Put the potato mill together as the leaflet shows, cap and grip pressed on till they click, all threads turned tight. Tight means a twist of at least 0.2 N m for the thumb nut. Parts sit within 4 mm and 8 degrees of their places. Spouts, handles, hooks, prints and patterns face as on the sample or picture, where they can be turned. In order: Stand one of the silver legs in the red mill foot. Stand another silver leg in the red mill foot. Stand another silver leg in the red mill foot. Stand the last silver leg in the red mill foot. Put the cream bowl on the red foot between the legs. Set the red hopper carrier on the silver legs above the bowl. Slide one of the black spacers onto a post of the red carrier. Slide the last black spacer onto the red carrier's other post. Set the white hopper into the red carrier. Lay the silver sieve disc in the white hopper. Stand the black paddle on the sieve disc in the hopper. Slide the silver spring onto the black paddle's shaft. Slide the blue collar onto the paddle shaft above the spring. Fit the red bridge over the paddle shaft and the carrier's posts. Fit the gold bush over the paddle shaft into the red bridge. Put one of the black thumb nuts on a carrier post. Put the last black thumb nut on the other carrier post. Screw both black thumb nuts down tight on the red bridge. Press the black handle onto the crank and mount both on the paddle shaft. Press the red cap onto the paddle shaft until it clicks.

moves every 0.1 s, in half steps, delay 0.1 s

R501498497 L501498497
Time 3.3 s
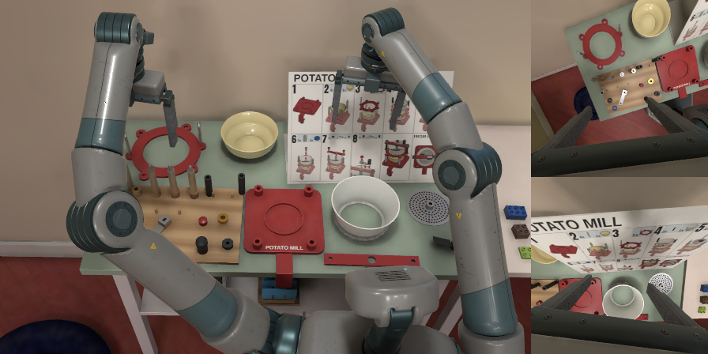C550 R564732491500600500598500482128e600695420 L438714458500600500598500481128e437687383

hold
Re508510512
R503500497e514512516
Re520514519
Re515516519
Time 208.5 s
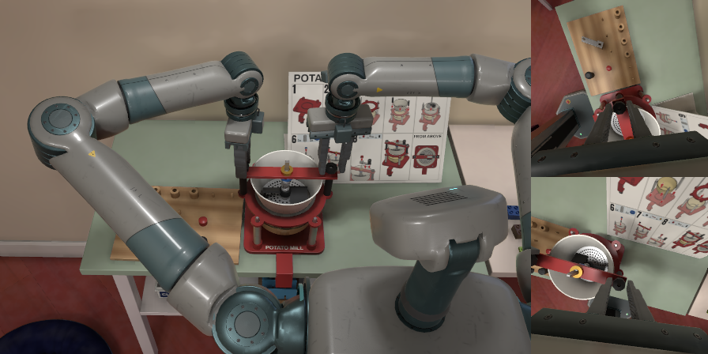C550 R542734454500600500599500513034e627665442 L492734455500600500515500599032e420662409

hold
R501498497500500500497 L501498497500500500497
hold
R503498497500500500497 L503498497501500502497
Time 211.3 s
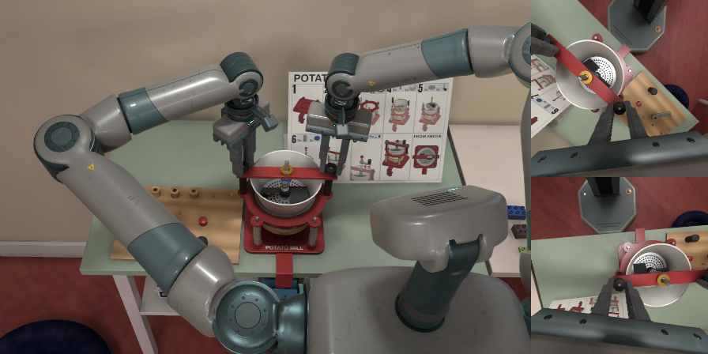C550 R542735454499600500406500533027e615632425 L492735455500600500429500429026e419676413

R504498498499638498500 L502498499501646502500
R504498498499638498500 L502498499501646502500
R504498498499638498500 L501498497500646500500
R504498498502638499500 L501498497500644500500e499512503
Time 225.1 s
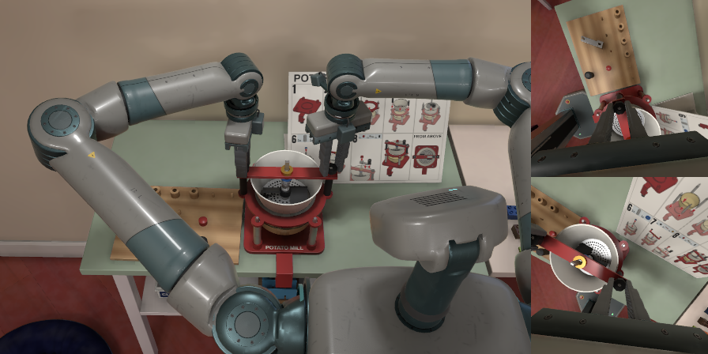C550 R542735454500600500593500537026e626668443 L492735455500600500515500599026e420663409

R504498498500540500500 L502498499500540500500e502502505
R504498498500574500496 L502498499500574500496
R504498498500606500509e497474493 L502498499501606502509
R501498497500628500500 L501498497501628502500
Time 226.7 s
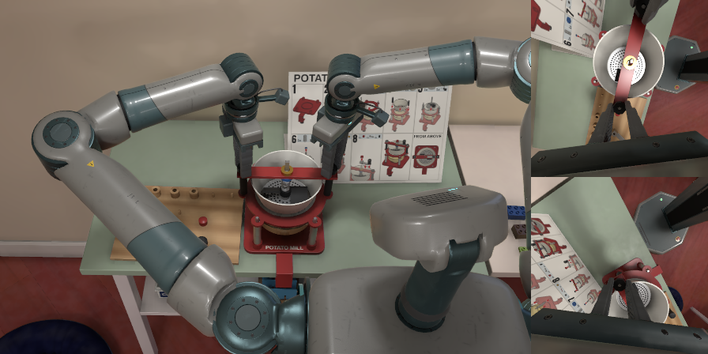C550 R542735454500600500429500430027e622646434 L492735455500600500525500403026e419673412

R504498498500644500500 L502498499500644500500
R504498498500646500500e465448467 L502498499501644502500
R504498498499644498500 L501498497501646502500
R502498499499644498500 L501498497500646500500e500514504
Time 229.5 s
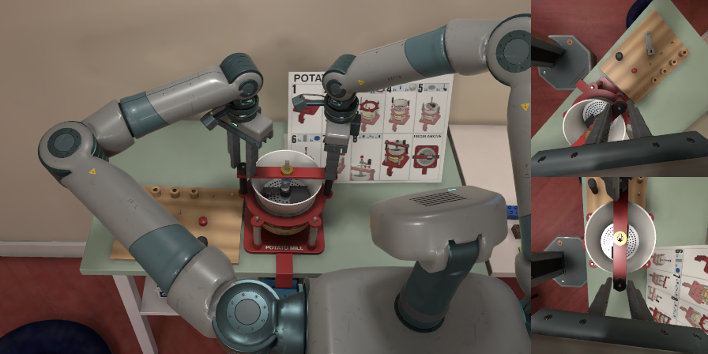C550 R542735454500600500506500600034e600621412 L492735455500600500417500555034e419681415

R501498497500360500500 L502498499500358500500e501486497
R501498497500356500500 L502498499500356500500
R502498499501356502500 L502498499500356500500
R502498499501356502500 L501496497500356500500e504484498
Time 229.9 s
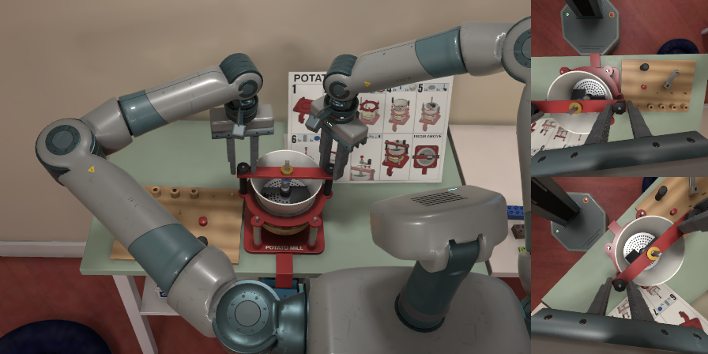C550 R542735454501600500431500573034e609628421 L492735455500600500403500478034e419679414

R502498499500356500500 L503496497500356500500
R502498499500356500500e532556540 L503498497500354500500
R502498499500356500500 L503498497500354500500
R501500497500356500500 L501498497500354500500e504482498
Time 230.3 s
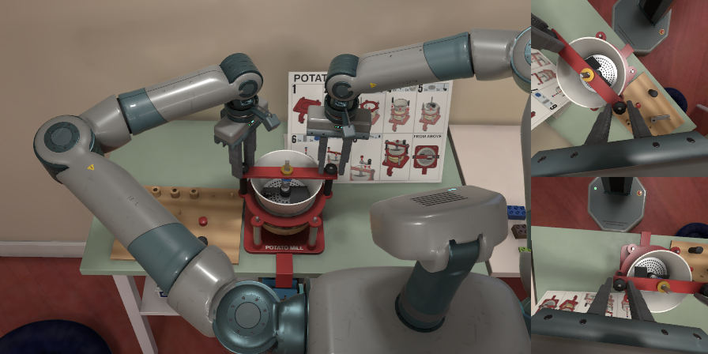C550 R542735454500600500400500498034e617637428 L492735455500600500451501413034e419676413

R503500497500356500500 L501496497500356500500
R503500497500356500500 L502496499500356500500
R504498498500356500500 L503498497500356500500e504484498
R502498499500356500500e516552526 L502498499500356500500
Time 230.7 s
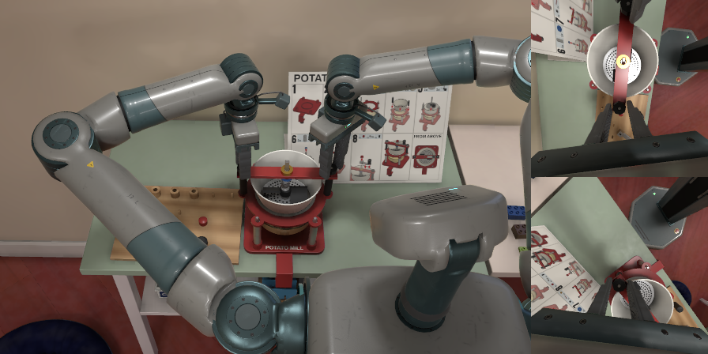C550 R542735454500600500435500424034e622645433 L492735455500600500532500405034e419673412

R502498499500356500500 L501498497500356500500
R501498497500356500500 L501498497500356500500
R501498497500356500500e507548521 L501498497500354500500e505482498
R501498497500356500500 L503498497500354500500
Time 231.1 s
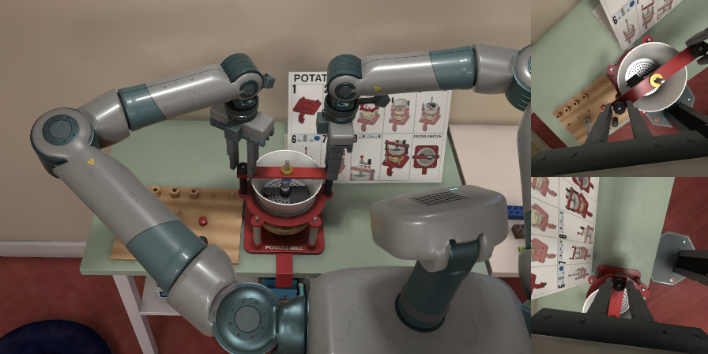C550 R542735454500600500512500401034e624654437 L492735455500600500592500460034e419671411

R504498498500356500500 L504498498500354500500
R503500497500356500500e503542516 L503498497500356500500e505482498
R504500498500356500500 L502498499500356500500
R501498497500354500500 L502496499502356499500
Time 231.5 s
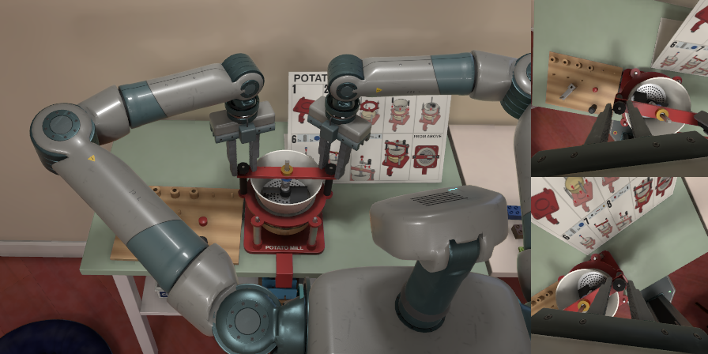C550 R542735454500600500582500442034e626661440 L492735455500600500591500542034e420667411

R501498497499358498500 L501496497502358499500e505480496
R501498497500376500500 L501496497502376499500
R501498497500400500500 L501498497500398500500
R503500497500436500500 L504498498500436500500
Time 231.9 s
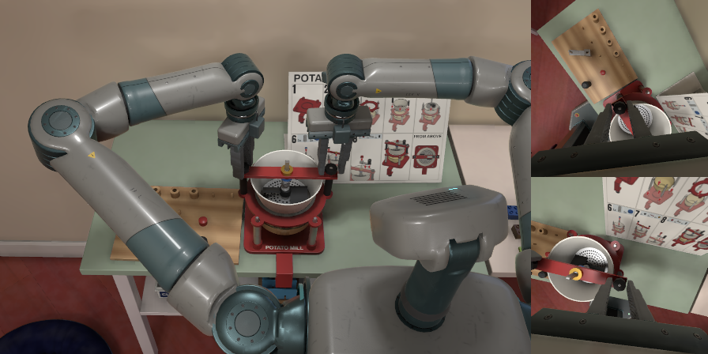C550 R542735454500600500599500516034e626667442 L492735455500600500536500593034e420664410

R501498497500466500500
L503498497500488500500
R502498499500496500497 L501498497500496500497
R504498498500500500496 L501498497500500500496
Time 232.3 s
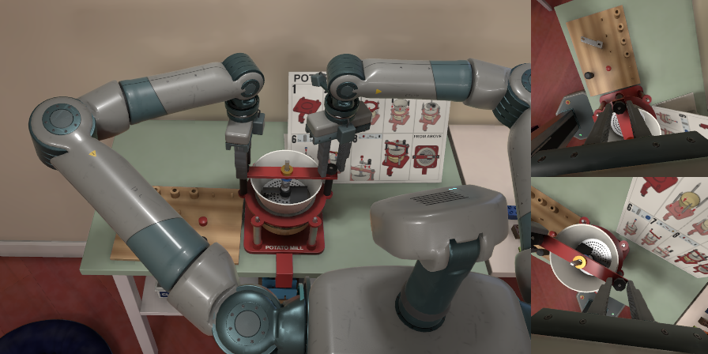C550 R542735454500600500593500537033e626669443 L492735455500600500515500599034e421663410

hold
R503498497502502499497 L501498497500500500497
R501498497
R501498497500500500497 L501498497500500500497
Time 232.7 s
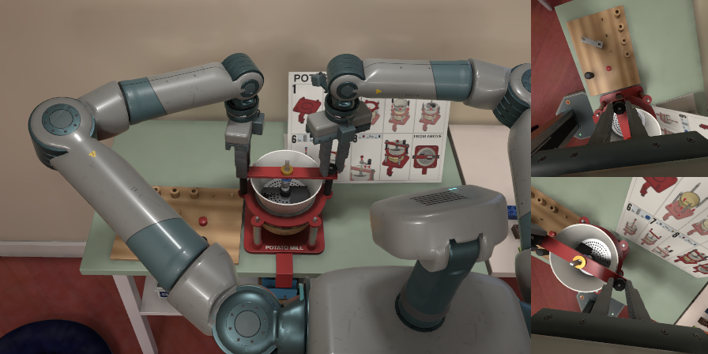C550 R542735454500600500593500536027e626669443 L492735455500600500515500599027e420663410

hold
hold
R502498499500504500500 L504498498500504500500
R501498497500522500500 L504498498500524500500
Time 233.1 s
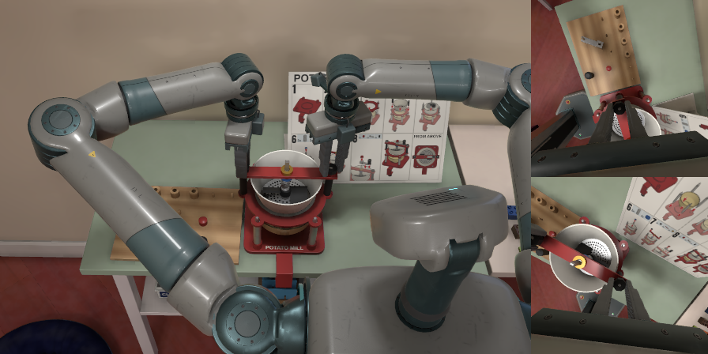C550 R542735454500600500593500536026e626669443 L492735455500600500515500599026e420663410

R501498497500548500496e500486496 L504498498500550500496
R501498497500578500509 L504498498500584500509e500510504
R502498499500602500500 L504498498500610500500
R502498499500616500500 L503498497500624500500
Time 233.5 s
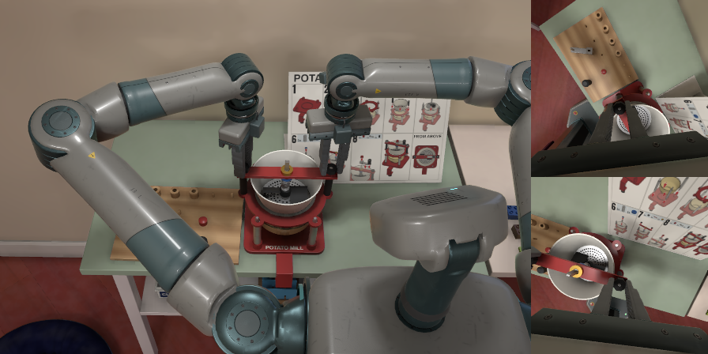C550 R542735454500600500600500507026e626667442 L492735455500600500545500589026e420664410

R502498499502622499500 L503498497500630500500e499518507
R502498499502624499500 L501498497500632500500
R503498497502624499500e495466489 L501498497500632500500
R504498498500624500500 L501498497500632500500
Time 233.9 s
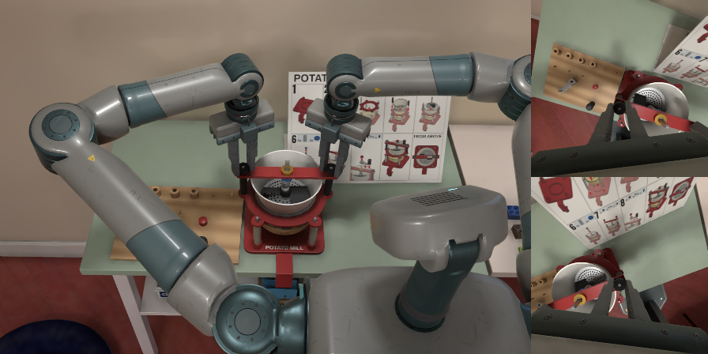C550 R542735454500600500581500441027e626662441 L492735455500600500594500535026e420667410

R504498498500624500500 L501498497500632500500
R504498498500624500500e493464485 L501498497500634500500e501516506
R504498498502624499500 L501498497500634500500
R504498498502626499500 L501498497500632500500
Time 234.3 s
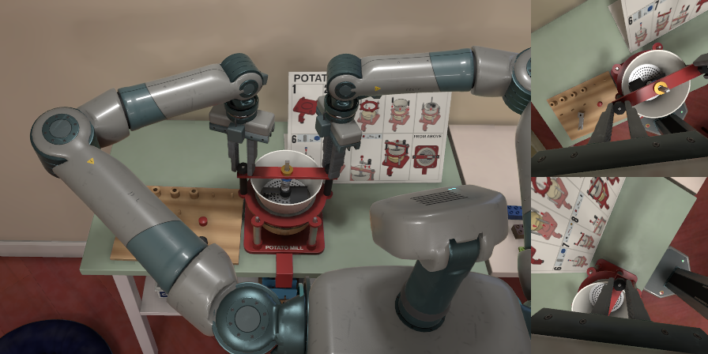C550 R542735454500600500522500403027e625657439 L492735455500600500591500460026e419670411

R503498497502626499500 L501498497501632502500
R503498497500624500500 L501498497501632502500e501514506
R505498496500624500500 L501498497501634502500
R503498497500624500500e481458478 L502498499500634500500
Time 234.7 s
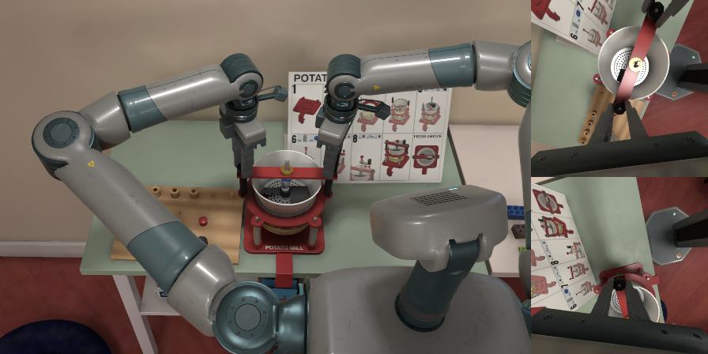C550 R542735454500600500452500412027e623650436 L492735455500600500538500408026e419673412

R503498497500624500500 L502498499500632500500
R503498497500624500500 L501498497500632500500e503514507
R504498498499624498500 L501498497500632500500
R504498498499624498500 L501498497500634500500
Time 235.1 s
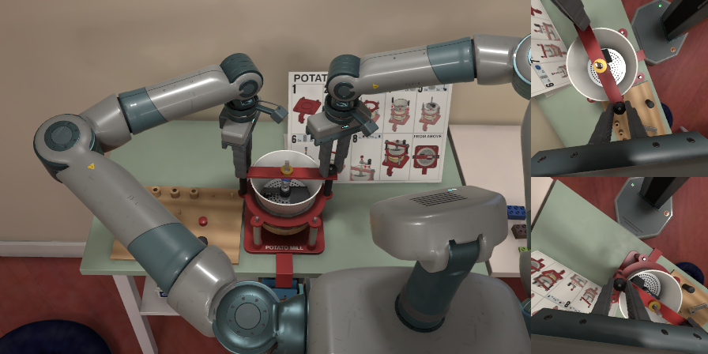C550 R542735454499600500406499465027e621643432 L492735455500600500463500407026e419675413

R504498498501622497500 L501498497500630500500e500514504
R504498498502608499500 L501498497500614500500
R504498498502588499500 L502498499500592500500
R504498498502556499500 L502498499500560500500
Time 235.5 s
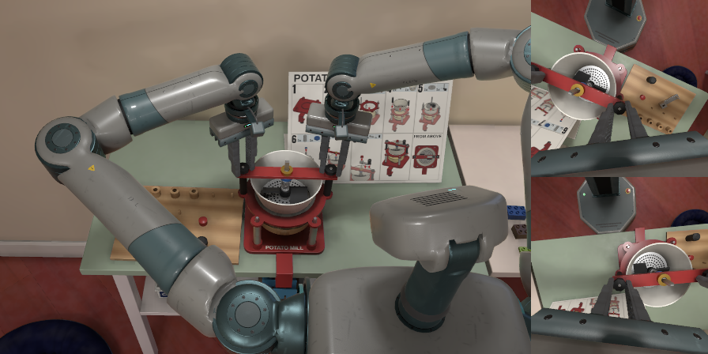C550 R542735454500600500405500531027e617636427 L492736455500600500411500454026e419677413

hold
hold
R502498499500502500500
hold
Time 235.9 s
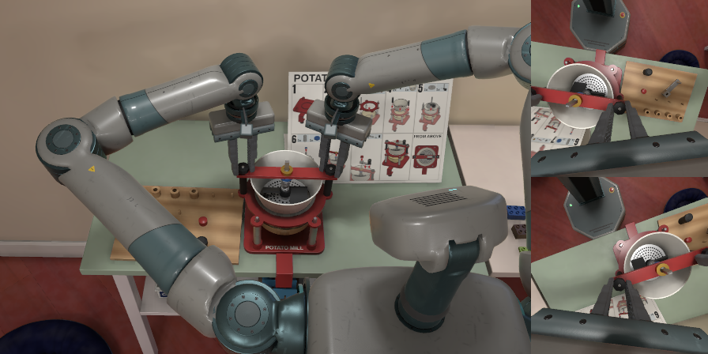C550 R542735454500600500412500548026e615633425 L492736455500600500404500472026e419678414

hold
R501498497500516500506 L503498497502504499506
R501498497500530500500e485488491 L503498497502506499500
R501498497500542500500 L503498497502508499500
R501498497500546500500 L503498497500508500500
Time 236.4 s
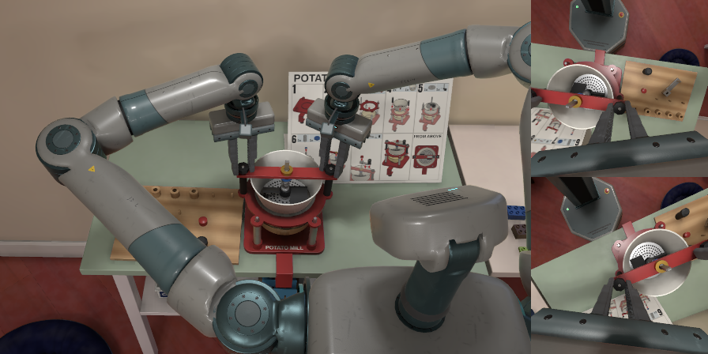C550 R542735454500600500417500556026e614632425 L492736455500600500404500474026e419678414

R501498497500546500500 L503498497500508500500
R501498497500546500500 L503498497500508500500
R502498499500548500500 L503498497500508500500
R502498499500548500500 L503498497500510500500
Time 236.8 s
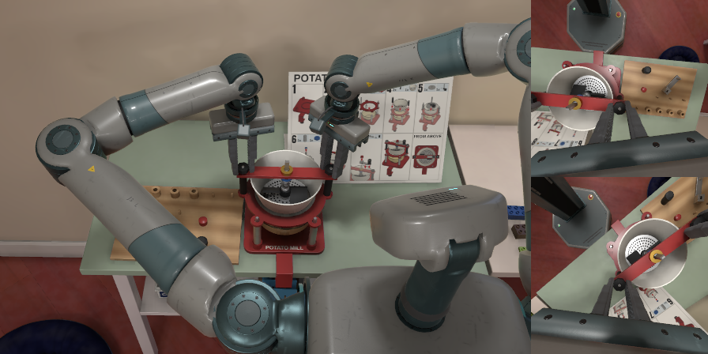C550 R542735454500600500435500576026e611629422 L492736455500600500402500478026e419679414

R502498499500548500500 L503498497500510500500
R502498499500546500500 L503498497500508500500
R502498499500534500500
hold
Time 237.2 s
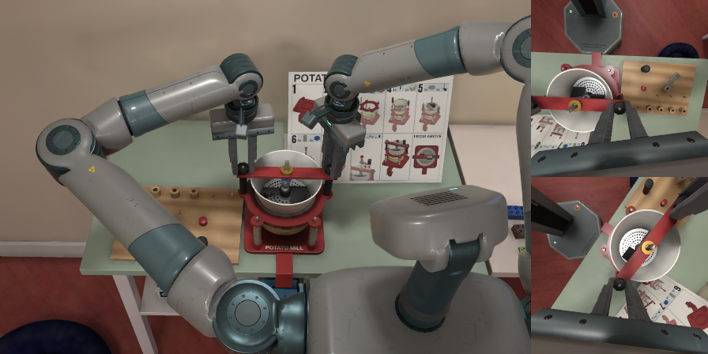C550 R542735454500600500456500590026e609627420 L492736455500600500402500483026e419679414

L503498497500502500500
hold
hold
hold
L503498497500516500500
